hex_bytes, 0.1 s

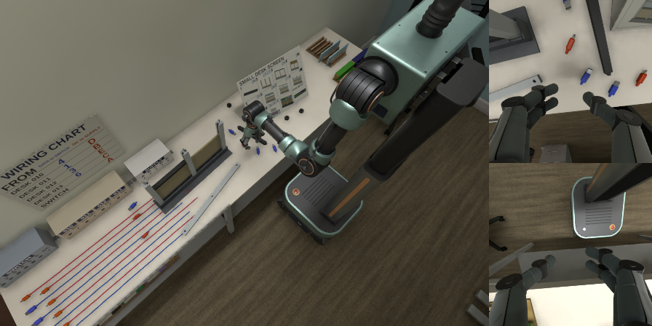R 632 1187 886, 1 100 -6, -74 -4 -67, 45, tips 0 -31 145, 12 30 146, -12 30 146. L 37 1152 668, 0 100 -6, 86 3 51, 37, tips 0 27 146, 12 -26 147, -12 -26 146. Base. Camera 1271, 0 90 44, 100 0 0

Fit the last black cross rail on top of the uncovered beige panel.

7FC7FD801800800800A4D8008008008008008008008008008958AB866802806704B50800800800800800800800800800800800800
